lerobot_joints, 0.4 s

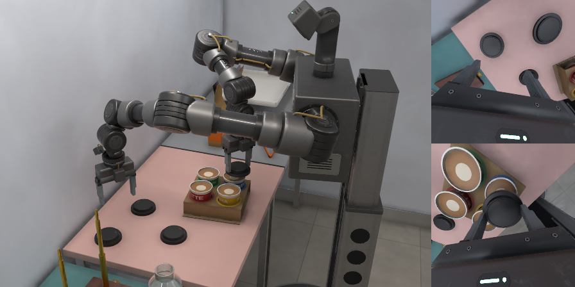R joints 103 0 -106 137 -69 -2 95, 304 -60 151, 0 0 -100, -76 -64 0, 73. L joints 103 9 -128 59 -65 29 -88, 660 200 157, 0 0 -100, -76 -65 0, 94. Torso joints 735. Base. Camera 162 1472 1058, 13 -87 -47, -99 -15 1
{"right_j1.pos": 103.3, "right_j2.pos": 0.4, "right_j3.pos": -105.9, "right_j4.pos": 137.5, "right_j5.pos": -69.4, "right_j6.pos": -2.4, "right_j7.pos": 94.7, "right_grip.pos": 66, "left_j1.pos": 102.9, "left_j2.pos": 9.1, "left_j3.pos": -127.9, "left_j4.pos": 58.9, "left_j5.pos": -64.7, "left_j6.pos": 28.9, "left_j7.pos": -87.7, "left_grip.pos": 85, "t1.pos": 734.8, "forward.pos": 0.0, "left.pos": 0.0, "turn_left.pos": 0.0}

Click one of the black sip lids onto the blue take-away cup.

{"right_j1.pos": 100.6, "right_j2.pos": 3.5, "right_j3.pos": -108.4, "right_j4.pos": 136.3, "right_j5.pos": -69.8, "right_j6.pos": -5.2, "right_j7.pos": 89.9, "right_grip.pos": 64, "left_j1.pos": 102.9, "left_j2.pos": 9.2, "left_j3.pos": -127.9, "left_j4.pos": 59.0, "left_j5.pos": -64.7, "left_j6.pos": 28.8, "left_j7.pos": -87.7, "left_grip.pos": 85, "t1.pos": 734.7, "forward.pos": -0.2, "left.pos": 0.0, "turn_left.pos": 0.0}
